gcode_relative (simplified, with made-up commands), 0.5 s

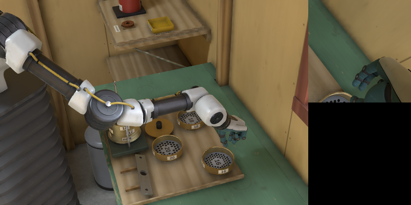R 419 -663 884, 0 1 -100, 96 -28 -1, 16, tips 15 32 125, 24 62 126, 7 62 125, -10 40 66, -22 39 60. Base. Camera -495 -1131 1820, 61 52 -60, 61 -79 -7

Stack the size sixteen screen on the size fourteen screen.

G91 G1 X0.2 Y-1.8 Z-1.9
